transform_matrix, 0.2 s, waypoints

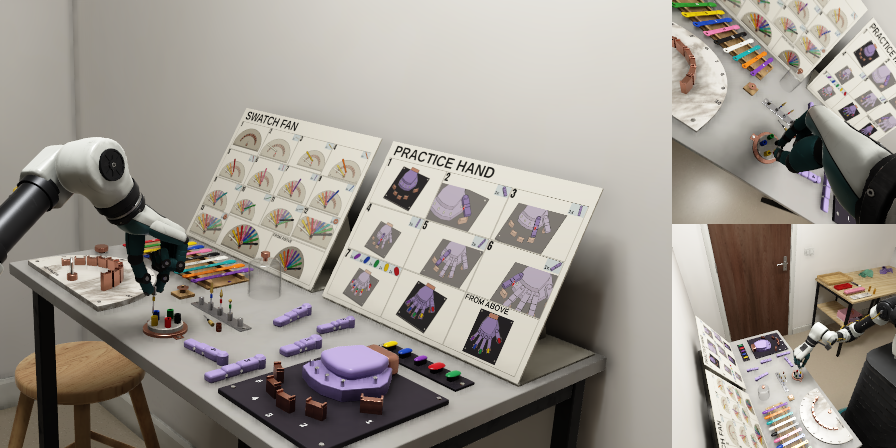R 412 -307 76, 0 0 -100, 100 7 0, 0, tips 16 38 124, 16 57 125, 7 44 70, -10 41 62, -22 40 56. Base. Camera -200 -1371 509, 65 71 -26, 75 -66 5
matrix: -0.068 0.998 -0.003 0.412 0.998 0.068 -0.004 -0.307 -0.003 -0.003 -1.000 0.076; gripper: 0.000; thumb: 0.016 0.038 0.124; index: 0.016 0.057 0.125; middle: 0.007 0.044 0.070; ring: -0.010 0.041 0.062; little: -0.022 0.040 0.056
base: 0.000 0.000 0.000

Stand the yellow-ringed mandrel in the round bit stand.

matrix: -0.068 0.998 -0.003 0.414 0.998 0.068 -0.004 -0.308 -0.003 -0.003 -1.000 0.072; thumb: 0.016 0.041 0.123; index: 0.016 0.054 0.124; little: -0.021 0.040 0.056
